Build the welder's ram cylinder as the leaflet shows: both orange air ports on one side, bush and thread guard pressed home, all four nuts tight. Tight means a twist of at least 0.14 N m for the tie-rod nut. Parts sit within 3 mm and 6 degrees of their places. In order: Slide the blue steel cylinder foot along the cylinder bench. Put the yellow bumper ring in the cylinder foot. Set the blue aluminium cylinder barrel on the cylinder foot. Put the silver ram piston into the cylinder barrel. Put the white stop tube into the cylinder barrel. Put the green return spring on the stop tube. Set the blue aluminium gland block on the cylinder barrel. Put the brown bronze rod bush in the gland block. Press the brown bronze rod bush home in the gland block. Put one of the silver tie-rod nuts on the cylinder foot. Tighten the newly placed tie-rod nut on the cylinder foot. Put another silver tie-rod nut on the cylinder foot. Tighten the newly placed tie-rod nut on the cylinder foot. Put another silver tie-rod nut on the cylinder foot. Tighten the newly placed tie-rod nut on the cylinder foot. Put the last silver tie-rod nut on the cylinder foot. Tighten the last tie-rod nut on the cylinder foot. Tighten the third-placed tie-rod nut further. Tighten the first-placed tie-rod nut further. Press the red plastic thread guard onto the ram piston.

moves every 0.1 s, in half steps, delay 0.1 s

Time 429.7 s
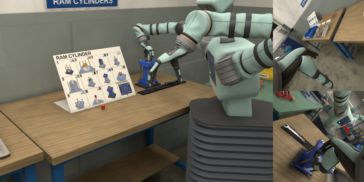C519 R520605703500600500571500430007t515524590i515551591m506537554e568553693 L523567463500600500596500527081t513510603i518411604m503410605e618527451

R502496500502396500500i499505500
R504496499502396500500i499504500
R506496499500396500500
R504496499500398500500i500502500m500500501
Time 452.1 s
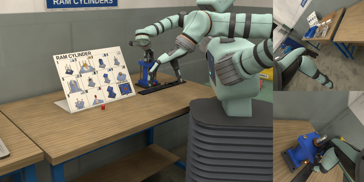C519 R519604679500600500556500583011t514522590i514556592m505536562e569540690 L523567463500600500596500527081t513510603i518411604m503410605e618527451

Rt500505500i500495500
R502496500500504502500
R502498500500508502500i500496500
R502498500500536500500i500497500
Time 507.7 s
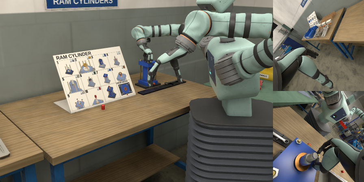C519 R518605679500600500564500423005t514526590i515550592m506537553e571556695 L523567463500600500596500527081t513510603i518411604m503410605e618527451

R504498499500398500500t500497500i499508500m500499505
R504496499502396500500i499507500
R502496500502396500500i499505500m500500505
R502496500500396500500m500500505e489454481
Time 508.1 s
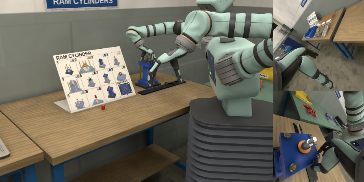C519 R518605679500600500599500489012t514523590i514558591m506536557e564549690 L523567463500600500596500527081t513510603i518411604m503410605e618527451

R504498499500396500500i500499500
R504498501502398500500i500497501
R502496502502406500500
R502496502500422500500
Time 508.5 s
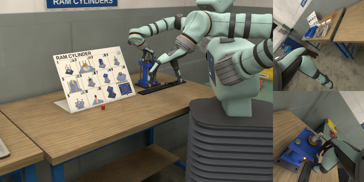C519 R519605679500600500578500563012t514522590i514557591m506536562e567542689 L523567463500600500596500527081t513510603i518411604m503410605e618527451

R502498500500454500500i500499500
R502498500500484500500
hold
R502498500
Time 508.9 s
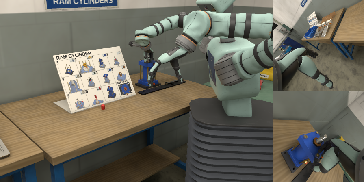C519 R519605679500600500555500583011t514522590i514556592m506536562e569541690 L523567463500600500596500527081t513510603i518411604m503410605e618527451

R504498499500506500500
R504498499500524500500
R502498500498544502500i500501500
R500498500498560502500
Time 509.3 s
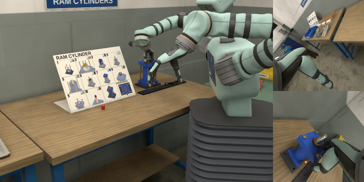C519 R519605679500600500566500575011t514522590i514556592m506536562e567542690 L523567463500600500596500527081t513510603i518411604m503410605e618527451

R500498500500566500500
R502498500500562500500
R502498500500552500500
R502496500500530500500
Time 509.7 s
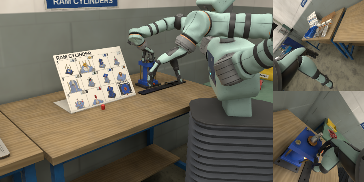C519 R518605679499600500593501537011t514522590i514556591m506536562e564544689 L523567463500600500596500527081t513510603i518411604m503410605e618527451

hold
R502498500
R502498500500500500500
Rt500502500i500497500
Rt501504500i501495500
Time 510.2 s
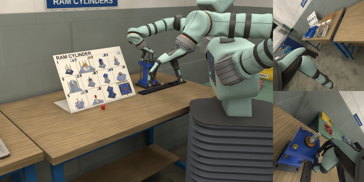C519 R519605679500600500596500529011t514522590i514557591m506536562e564544689 L523567463500600500596500527081t513510603i518411604m503410605e618527451

hold
R502498500500502500500t501503500i501495500
R502498500500506500500t500502500i500497500
R502496500500530500500t500502500
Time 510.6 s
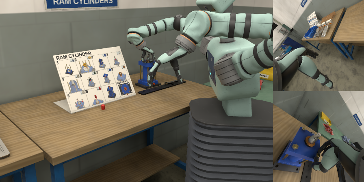C519 R519605679500600500596500528005t515526590i515551591m506536562e564545689 L523567463500600500596500527081t513510603i518411604m503410605e618527451

R502496500500558500500t500500501i499500500
R502498500500574500500t500505498i501493497
R502500500500582500500t502512493i503487492m500500498
R500498500500584500500t502515491i503484490m500500497
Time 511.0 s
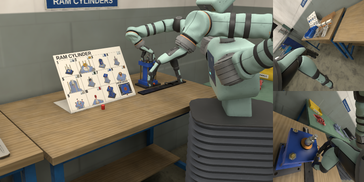C519 R518605679500600500598500483003t514527590i515550591m506536562e565549691 L523567463500600500596500527081t513510603i518411604m503410605e618527451

R500498502500586500500t502513493i503486492
R502498502500586502500t501512494m500500497
R503498504500584502500t500511495i502487493m500500497
R503498504500578500500t500510495i502489494
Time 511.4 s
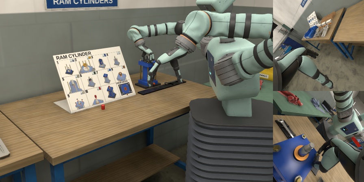C519 R518605679500600501568500426002t516528590i515549591m506536558e573555695 L523567463500600500596500527081t513510603i518411604m503410605e618527451

R503498504500568500500t500508496i502490495m500500497
R502498502498542502500t500507496i501491495
Rt500506497i502492496m500500497
Rt500505498i500493496
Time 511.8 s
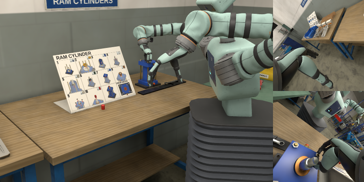C519 R518605679500600500532500405002t515528590i516549592m506536555e579555697 L523567463500600500596500527081t513510603i518411604m503410605e618527451

Rt500504498m500501498
Rt500503499i500495498
Rt500501499i501498499m500500501
R502498502500494500500t500499500i501500500
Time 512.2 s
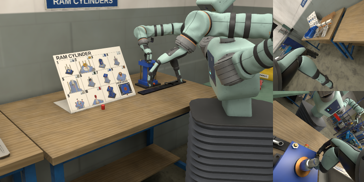C519 R518605679500600500533500405003t515528590i515549592m506537553e579555697 L523567463500600500596500527081t513510603i518411604m503410605e618527451

R504498501502464500500i501502500
R504498499502432500500t500498500
R502498498500412500500t500497500i500503500
R502498498500400500500t500495500i500506500m500500501
